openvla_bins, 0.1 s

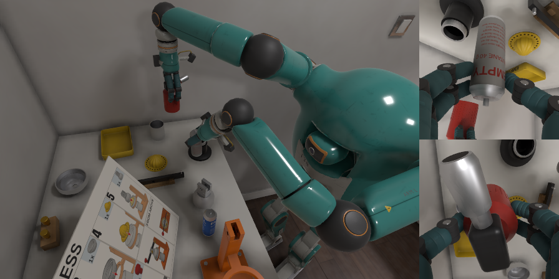R -129 -157 789, -5 74 68, 37 64 -67, 44, tips 0 -31 145, 12 30 146, -12 31 146. L -43 -10 733, -46 20 87, -67 56 -48, 28, tips 0 22 144, 12 -23 146, -12 -22 146. Camera 666, 6 -73 -68

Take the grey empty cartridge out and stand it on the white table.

128 128 128 128 128 128 58 128 128 128 128 128 128 128 128 128 121 139 119 127 113 109 25 128 128 128 128 128 128 128 128 128
